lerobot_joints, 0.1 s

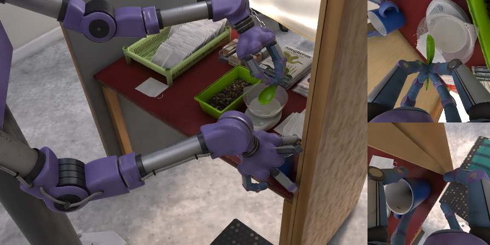R joints 21 -1 79 162 81 -37, 743 -219 52, 52 11 -85, -82 -20 -53, 113, tips 0 -75 179, 58 0 177, 0 58 177, -67 2 179. L joints 52 -5 40 54 -82 -25, 839 53 144, 34 -54 -77, -56 54 -62, 6, tips 0 13 175, 13 0 175, 2 -12 174, -11 1 174. Camera 414 -888 969, 9 71 -69, 97 -22 -10
{"right_j1.pos": 21.4, "right_j2.pos": -1.1, "right_j3.pos": 78.6, "right_j4.pos": 162.4, "right_j5.pos": 81.2, "right_j6.pos": -36.8, "right_grip.pos": 58, "right_thumb_x.pos": 0.0, "right_thumb_y.pos": -74.5, "right_thumb_z.pos": 178.8, "right_index_x.pos": 58.3, "right_index_y.pos": 0.0, "right_index_z.pos": 177.4, "right_middle_x.pos": 0.0, "right_middle_y.pos": 58.2, "right_middle_z.pos": 177.4, "right_ring_x.pos": -66.6, "right_ring_y.pos": 2.2, "right_ring_z.pos": 178.5, "left_j1.pos": 51.5, "left_j2.pos": -5.0, "left_j3.pos": 40.0, "left_j4.pos": 53.7, "left_j5.pos": -82.2, "left_j6.pos": -25.1, "left_grip.pos": 3, "left_thumb_x.pos": 0.0, "left_thumb_y.pos": 13.3, "left_thumb_z.pos": 175.4, "left_index_x.pos": 12.5, "left_index_y.pos": -0.4, "left_index_z.pos": 174.8, "left_middle_x.pos": 2.5, "left_middle_y.pos": -12.0, "left_middle_z.pos": 174.3, "left_ring_x.pos": -10.7, "left_ring_y.pos": 0.7, "left_ring_z.pos": 173.5}

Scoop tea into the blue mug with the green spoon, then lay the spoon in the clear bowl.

{"right_j1.pos": 21.4, "right_j2.pos": -1.3, "right_j3.pos": 78.4, "right_j4.pos": 162.0, "right_j5.pos": 81.1, "right_j6.pos": -37.0, "right_grip.pos": 50, "right_thumb_x.pos": 0.0, "right_thumb_y.pos": -66.8, "right_thumb_z.pos": 178.7, "right_index_x.pos": 58.2, "right_index_y.pos": 0.0, "right_index_z.pos": 177.8, "right_middle_x.pos": 0.0, "right_middle_y.pos": 58.2, "right_middle_z.pos": 177.9, "right_ring_x.pos": -55.9, "right_ring_y.pos": -4.7, "right_ring_z.pos": 176.9, "left_j1.pos": 52.0, "left_j2.pos": -4.9, "left_j3.pos": 36.0, "left_j4.pos": 53.1, "left_j5.pos": -78.3, "left_j6.pos": -28.5, "left_grip.pos": 0, "left_thumb_x.pos": -1.0, "left_thumb_y.pos": 11.7, "left_thumb_z.pos": 174.1, "left_index_x.pos": -1.4, "left_index_y.pos": 0.4, "left_index_z.pos": 165.8, "left_middle_x.pos": -5.5, "left_middle_y.pos": 6.9, "left_middle_z.pos": 160.4, "left_ring_x.pos": 7.4, "left_ring_y.pos": -8.3, "left_ring_z.pos": 160.5}
